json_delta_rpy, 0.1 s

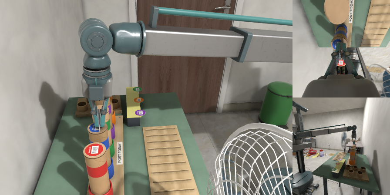R 1000 200 220, 6 0 -100, -100 0 -6, 0. Base. Camera 923 722 599, -8 -85 -51, -100 9 0

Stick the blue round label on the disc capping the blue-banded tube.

{"arm": {"position": {"x": 0.1, "y": 0.3, "z": -2.4}, "rotation": {"roll": 0.0, "pitch": 0.2, "yaw": 0.0}}}
